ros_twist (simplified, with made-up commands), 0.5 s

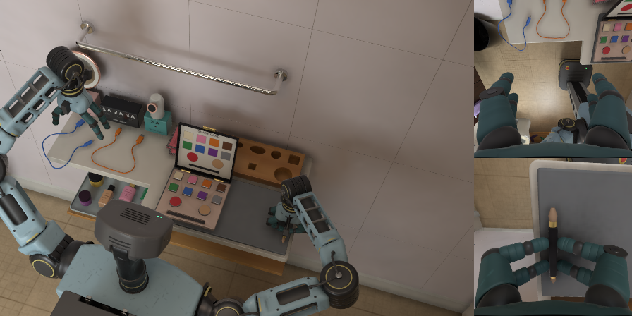R 465 -289 3, 0 0 -100, -10 99 0, 8, tips 19 -12 109, 19 12 109, -19 12 109, -19 -12 109. L 392 308 322, 0 0 -100, 0 -100 0, 112, tips 19 66 131, 19 -66 131, -19 -66 131, -19 66 131. Base. Camera -403 -338 1525, 57 15 -81, 32 -94 6

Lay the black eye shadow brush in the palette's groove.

right_twist: {linear: {x: -0.008, y: 0.024, z: 0.040}, angular: {x: 0.00, y: 0.00, z: 0.13}}
right_gripper: {position: 0.000}
right_thumb: {thumb_x: 0.000, thumb_y: 0.004, thumb_z: -0.002}
right_index: {index_x: 0.000, index_y: -0.006, index_z: -0.004}
right_middle: {middle_x: 0.000, middle_y: -0.004, middle_z: -0.002}
right_ring: {ring_x: 0.000, ring_y: 0.006, ring_z: -0.004}
left_twist: {linear: {x: 0.000, y: 0.000, z: 0.000}, angular: {x: 0.00, y: 0.00, z: 0.00}}
left_gripper: {position: 0.112}
left_thumb: {thumb_x: 0.000, thumb_y: 0.000, thumb_z: 0.000}
left_index: {index_x: 0.000, index_y: 0.000, index_z: 0.000}
left_middle: {middle_x: 0.000, middle_y: 0.000, middle_z: 0.000}
left_ring: {ring_x: 0.000, ring_y: 0.000, ring_z: 0.000}
cmd_vel: {linear: {x: 0.000, y: 0.000}, angular: {z: 0.000}}
